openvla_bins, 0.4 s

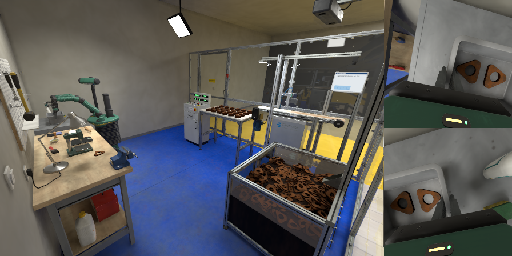R -2162 -217 2552, -11 97 21, -67 -23 70, 13. L -1970 -147 2352, -13 96 23, -67 -26 69, 13. Base. Camera 1647, 0 -94 -33

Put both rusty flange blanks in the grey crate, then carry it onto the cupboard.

127 141 131 128 128 128 0 127 141 131 128 128 128 0 128 128 128
